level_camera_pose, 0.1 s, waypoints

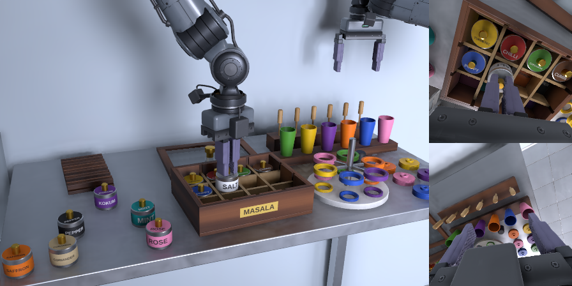R 376 262 1198, 0 100 0, 100 0 8, 94. L 27 390 840, 0 100 0, 82 0 58, 12. Base. Camera 479, 0 37 93, 100 0 0
R594566550500600500600500508094 L507598460500600500582500558012 B500500500

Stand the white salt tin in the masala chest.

L507605460500600500582500558000 B501500500
